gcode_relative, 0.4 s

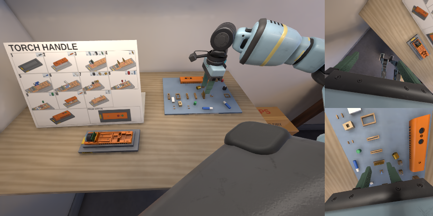R 467 -455 65, 0 0 -100, 84 -54 0, 44. L 469 288 265, 0 0 -100, 0 -100 0, 110. Base. Head -34 48. Camera 219 -45 412, 55 -38 -74, -56 -83 0

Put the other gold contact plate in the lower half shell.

T1 G91 G1 X-0.8 Y-0.8 Z-4.6
